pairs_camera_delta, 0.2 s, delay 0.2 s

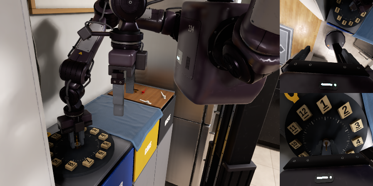R -236 188 789, -5 91 41, 80 -21 56, 24. L -35 12 492, -5 91 41, 15 -39 91, 110. Base. Camera 553, 5 -91 -40

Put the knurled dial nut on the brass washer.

R: position x=+0 y=+0 z=+0 rotation rx=-2.3 ry=+44.6 rz=+20.0 grip=-10 | L: position x=+0 y=+0 z=+0 rotation rx=-0.1 ry=+0.0 rz=+0.0 | base forward=+0 left=+0 turn_left=+0.0
